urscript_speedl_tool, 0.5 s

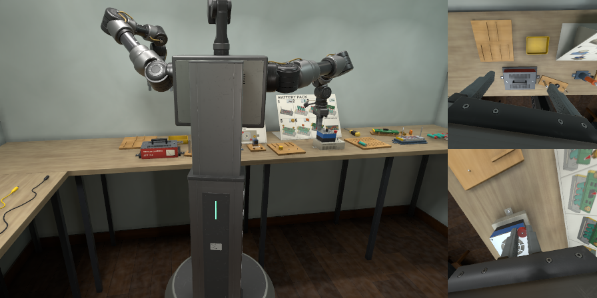R 562 442 1630, 0 100 0, -5 0 100, 18. L -354 218 1612, 0 100 0, 100 0 -8, 110. Base. Camera 1356, 0 34 94, 100 0 0

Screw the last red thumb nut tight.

speedl(in_tool([0.000, 0.001, 0.001, 0.00, 0.00, 1.44]), a=5) # right
rq_move(255) # right
speedl(in_tool([0.000, 0.000, 0.000, 0.00, 0.00, 0.00]), a=5) # left
rq_move(0) # left
set_base([0.000, 0.000, 0.000])
